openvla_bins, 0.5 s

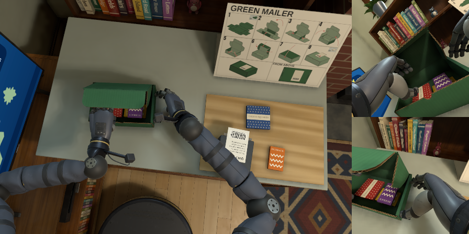R -68 -33 1014, -58 17 80, 10 -96 27, 83, tips 14 -2 124, 21 98 125, 4 96 125, -13 96 121, -28 97 106. L -218 -24 968, 3 -41 91, -3 91 41, 50, tips 15 -15 124, 21 -79 126, 5 -80 125, -13 -80 122, -27 -81 109. Base. Camera 1214, 0 -24 -97

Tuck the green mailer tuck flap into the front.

128 128 128 128 128 128 219 128 128 128 129 129 128 128 128 128 128 128 128 128 128 128 128 123 137 98 127 128 132 128 128 128 128 128 128 128 128 128 128 128 128 128 128 128 128 128 128
